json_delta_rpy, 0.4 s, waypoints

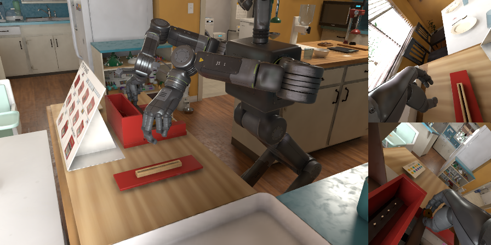R 485 -259 954, 0 -4 -100, 8 -100 4, 19, tips 15 30 125, 21 65 125, 3 63 125, -10 40 66, -21 39 60. L 570 250 1038, 1 3 -100, -91 -42 -2, 34, tips 15 -23 124, 23 -72 125, 6 -71 126, -10 -40 66, -22 -39 60. Base. Camera 835 928 1416, -41 -81 -42, -89 45 1

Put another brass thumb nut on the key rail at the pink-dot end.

{"right": {"position": {"x": -0.9, "y": 0.7, "z": 0.9}, "rotation": {"roll": 0.1, "pitch": 0.2, "yaw": 0.0}, "grip": 0.17, "thumb": {"thumb_x": -0.7, "thumb_y": -0.1, "thumb_z": 0.0}, "index": {"index_x": 0.0, "index_y": -1.0, "index_z": 0.0}, "middle": {"middle_x": 1.0, "middle_y": -0.2, "middle_z": 0.0}, "ring": {"ring_x": 0.0, "ring_y": 0.0, "ring_z": 0.1}, "little": {"little_x": -0.3, "little_y": 0.0, "little_z": 0.0}}, "left": {"position": {"x": -1.9, "y": -1.7, "z": 1.5}, "rotation": {"roll": 0.0, "pitch": 0.0, "yaw": -2.0}, "thumb": {"thumb_x": 0.3, "thumb_y": -0.7, "thumb_z": 0.3}, "index": {"index_x": 0.0, "index_y": -0.1, "index_z": 0.0}, "little": {"little_x": 0.5, "little_y": -0.3, "little_z": -0.1}}}
